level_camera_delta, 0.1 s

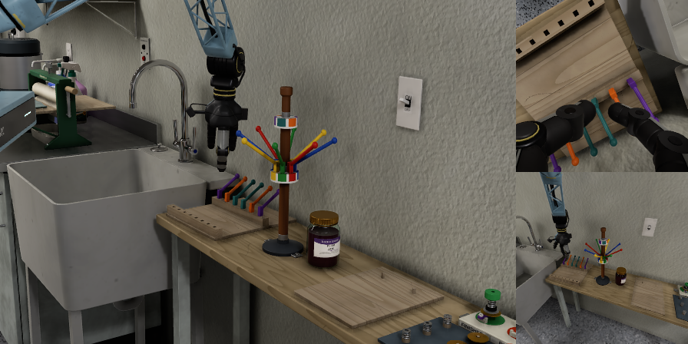R -95 456 1861, -4 100 4, -6 -5 100, 13, tips 0 -19 176, 30 124 157, 0 17 178, -30 121 160. Camera 612, 0 25 97, 100 -1 0

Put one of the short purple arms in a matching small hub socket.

R504535537501457500499t500500500i500500500m500500500r500504496
